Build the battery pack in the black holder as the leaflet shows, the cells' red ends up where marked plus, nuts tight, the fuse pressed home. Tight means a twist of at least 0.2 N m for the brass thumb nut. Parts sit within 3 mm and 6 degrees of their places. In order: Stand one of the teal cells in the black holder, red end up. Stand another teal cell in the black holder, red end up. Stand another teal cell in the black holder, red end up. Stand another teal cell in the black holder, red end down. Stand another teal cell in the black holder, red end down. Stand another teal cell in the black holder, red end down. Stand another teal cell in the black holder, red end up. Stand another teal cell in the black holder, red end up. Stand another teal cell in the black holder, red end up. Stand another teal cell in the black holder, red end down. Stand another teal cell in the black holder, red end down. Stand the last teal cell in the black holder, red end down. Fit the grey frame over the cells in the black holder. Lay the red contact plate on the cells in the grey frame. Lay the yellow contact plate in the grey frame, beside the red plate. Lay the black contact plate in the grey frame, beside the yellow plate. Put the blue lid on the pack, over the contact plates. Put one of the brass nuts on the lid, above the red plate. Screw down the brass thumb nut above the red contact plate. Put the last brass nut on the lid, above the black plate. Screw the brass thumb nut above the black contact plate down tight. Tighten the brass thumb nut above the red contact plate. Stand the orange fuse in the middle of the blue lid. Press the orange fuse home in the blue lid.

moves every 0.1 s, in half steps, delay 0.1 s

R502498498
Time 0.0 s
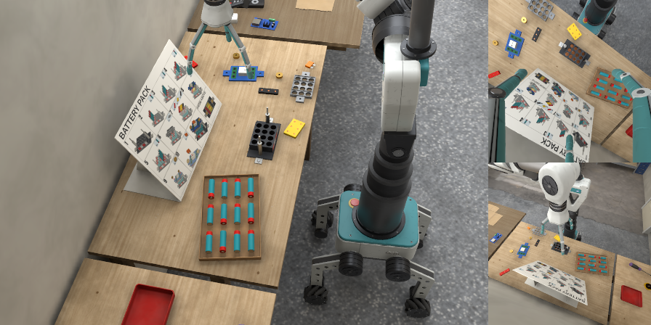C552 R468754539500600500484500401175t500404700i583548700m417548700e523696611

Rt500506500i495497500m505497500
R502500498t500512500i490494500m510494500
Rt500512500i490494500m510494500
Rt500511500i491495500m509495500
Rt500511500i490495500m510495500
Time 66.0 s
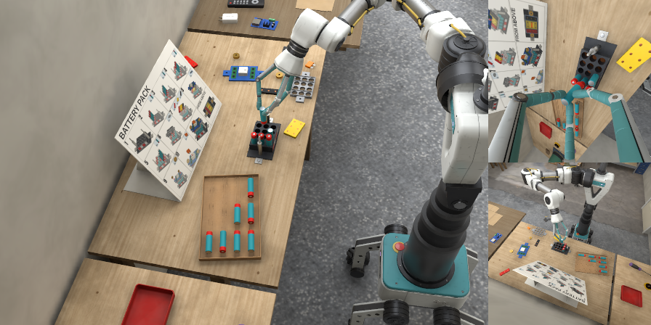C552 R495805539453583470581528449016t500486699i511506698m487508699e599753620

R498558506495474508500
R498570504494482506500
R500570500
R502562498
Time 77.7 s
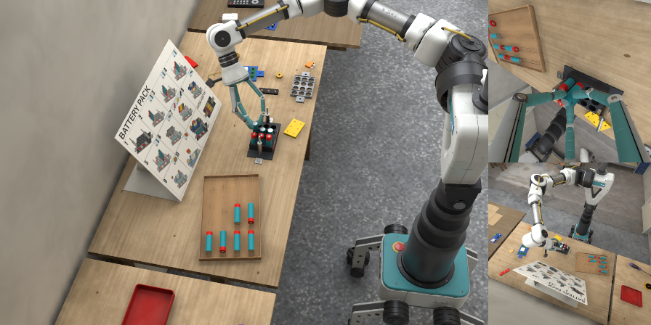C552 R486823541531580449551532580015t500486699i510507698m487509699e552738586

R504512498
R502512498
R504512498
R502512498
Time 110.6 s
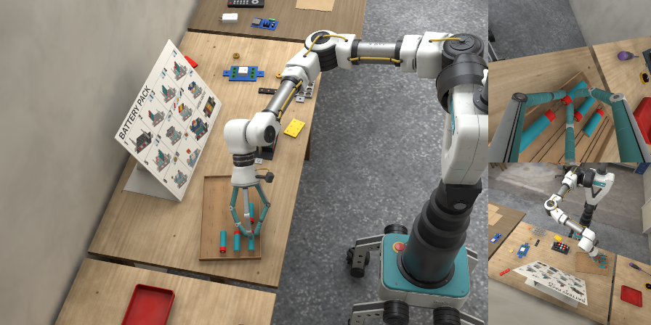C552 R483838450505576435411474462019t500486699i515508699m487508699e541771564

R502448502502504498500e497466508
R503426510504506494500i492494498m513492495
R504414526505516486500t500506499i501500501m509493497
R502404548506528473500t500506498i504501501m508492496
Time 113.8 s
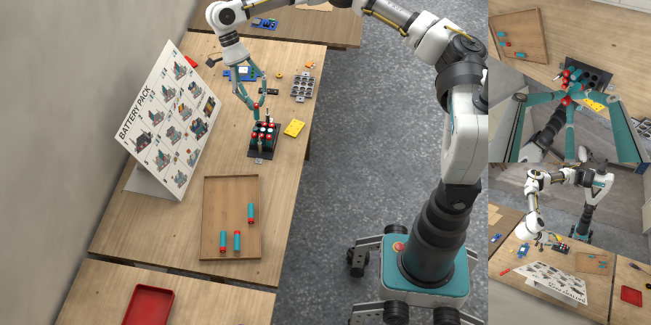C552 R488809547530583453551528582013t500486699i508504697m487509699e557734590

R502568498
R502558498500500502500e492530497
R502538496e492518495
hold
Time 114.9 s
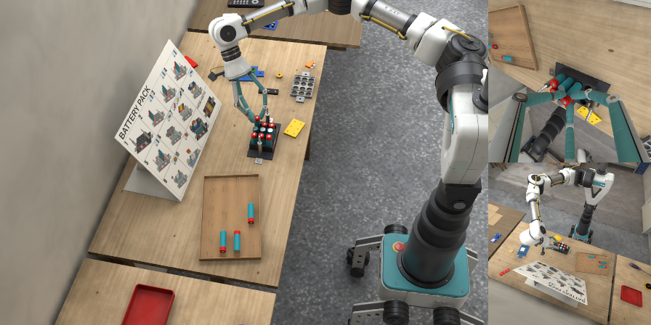C552 R488822547530583453551528582013t500486699i508504697m487509699e556740591

R502508498
R502510498
R502510498
R504512498
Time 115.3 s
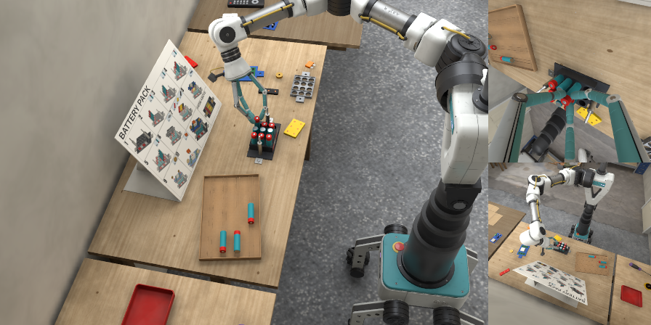C552 R488823547530583452551528581013t500486699i508504697m487509699e556741590

R504512498
R502512498
R502512498m508492497
R502510498
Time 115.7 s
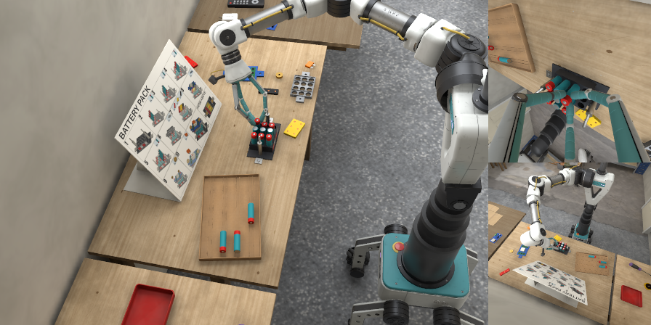C552 R488826547530583452552528581013t500486699i508504697m487509699e555743590

R502510498
R502508498
hold
hold
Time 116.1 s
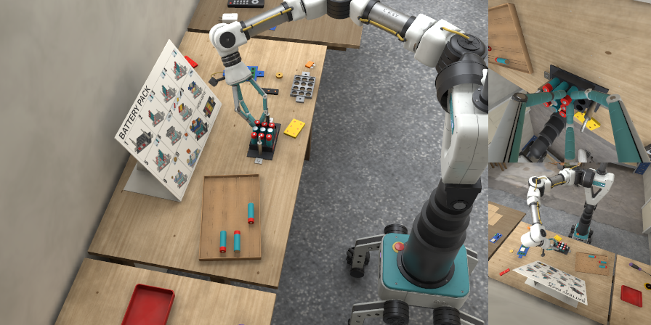C552 R488828547530583452552528581013t500486699i508504697m487509699e555744590

hold
hold
Rt500503499i499500499m504496498
Rt500499500i500500501m500500501
Ri501500500m499500500
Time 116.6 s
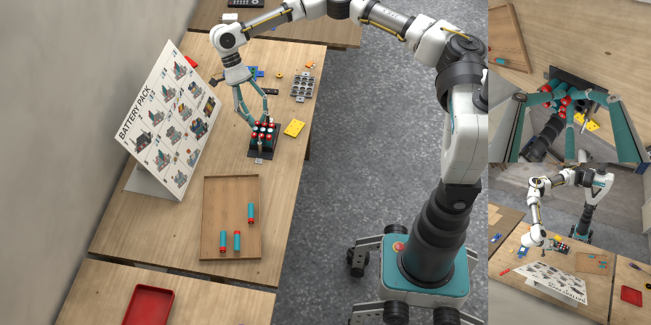C552 R488828547530583452552528581014t500485699i508504697m487509699e555744590

Rt500499500i502501500m499500500
Rt500499500m499500499
R502498498
R500484500500498502500
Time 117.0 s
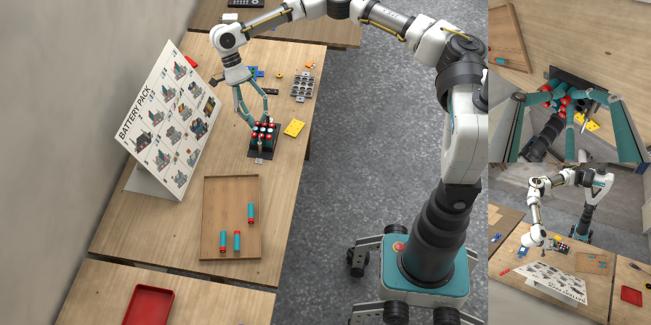C552 R488828547530583452552528581018t500483699i510505697m485510699e555744590

R496458502498496504500
R495432486493482515500t500498500i501501500m498501500
R495414454482458531500t500499500i502501500e504474502
R498424418471434548500t500498500i505503501m499500500e502482502
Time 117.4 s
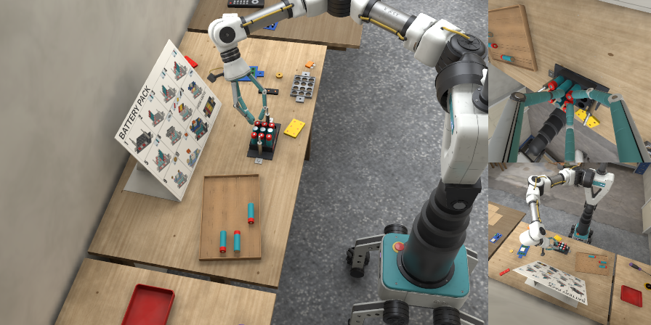C552 R487822546529583452546532583020t500482699i510506697m484510699e556742591

R498448392465416563500i505503502e500498502
R499474378461406571500i505503502
R499488374461402575500t500499500
R499494372464402579500t500499501m500500501
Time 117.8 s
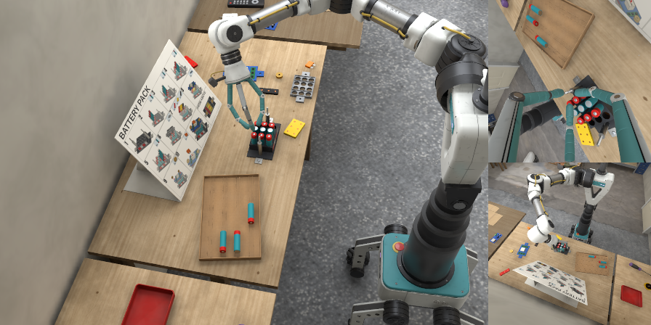C552 R486814529524582449490555583026t500481699i516509699m483510699e557740591

R498496370464402581500e489538493
R498500370466402583500e485540487
R498504370468402583500e483544481
R498516368470402584500e478552476
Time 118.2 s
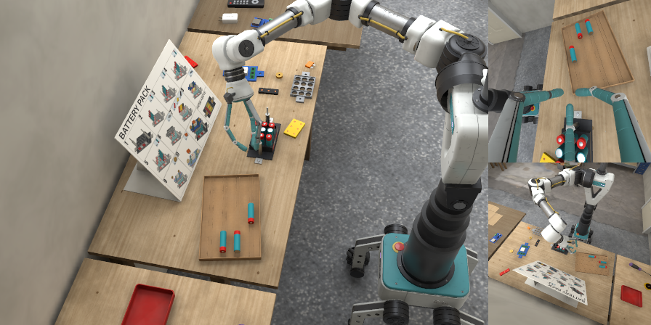C552 R484814508517581444427549549027t500480700i517510699m483510700e555746590

R498530370472404586500e478560474
R499546372474406586500e478568470
R499562378478412584500e479574465
R500564394481424576500e482570467
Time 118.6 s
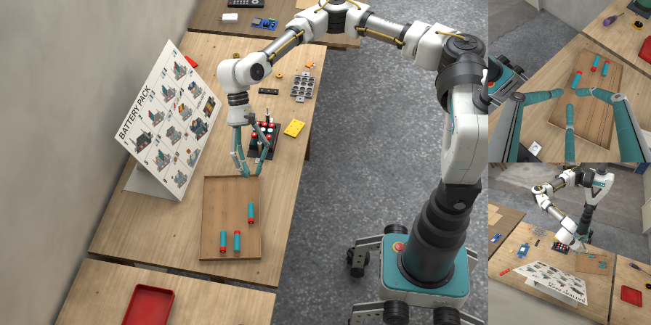C552 R483819487511578439401509495027t500480700i517510699m483510700e551754586

R500556416486440561500
R500538444491460543500
R502520468
hold
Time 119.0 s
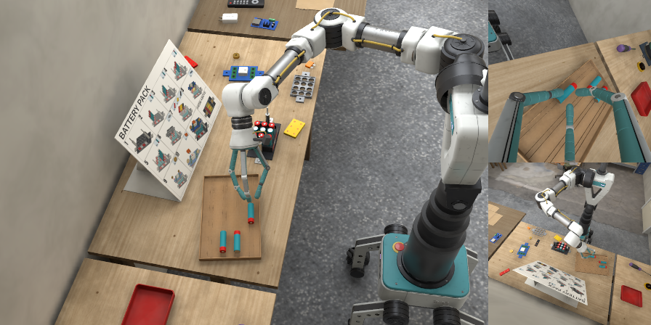C552 R483828474506577436410477464027t500480700i517510699m483510700e548764581

hold
hold
R502498500500500500500
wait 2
R500514498
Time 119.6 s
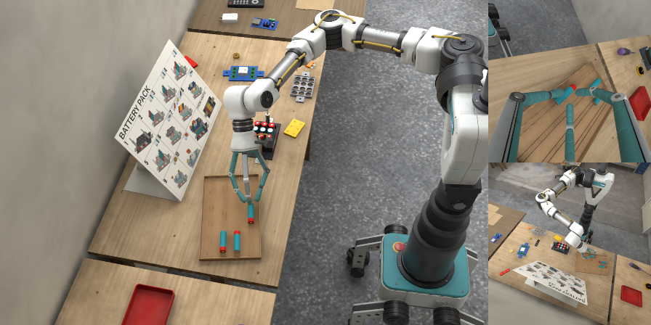C552 R483829473505576436411474462027t500480700i517510699m483510700e548765580

R500530498
R502540498500498500500
R502542500
R502536500
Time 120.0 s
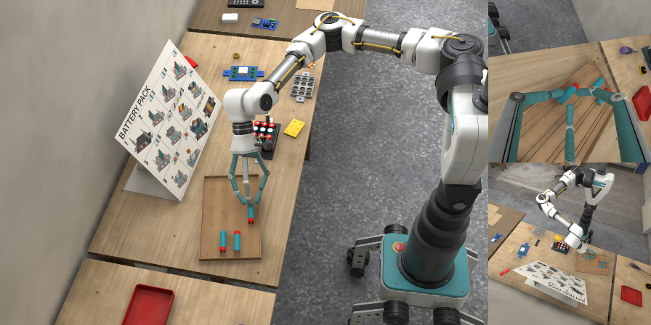C552 R483833473506576435411474462027t500480700i517510699m483510700e548767580

R502534500t500504499i498499500m503498499
R502522498t500506499i496498500m505497499
R502514498t500505500m505497500
Rt500498501i496498500m499500500
